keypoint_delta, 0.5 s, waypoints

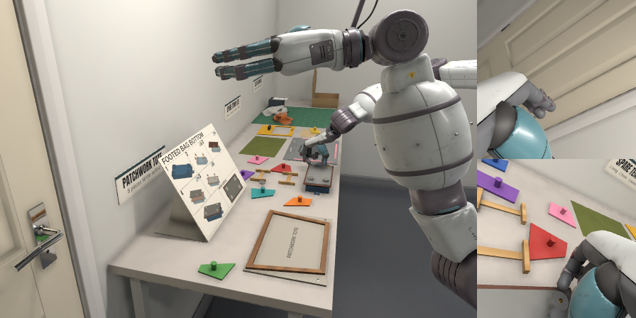R 329 587 1423, 2 100 1, -69 1 73, 15, tips 24 33 133, 26 82 135, 9 55 93. L 18 47 672, -73 9 68, 66 -19 73, 119, tips 21 14 152, 30 -130 154, 6 -130 154. Base. Camera 636, 0 36 93, 100 1 0

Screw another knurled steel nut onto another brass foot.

R499498501504501520491501477t500500500i499501499m500500500 L499500499503501501501501503t500500500i500500500m500500500 B500500500
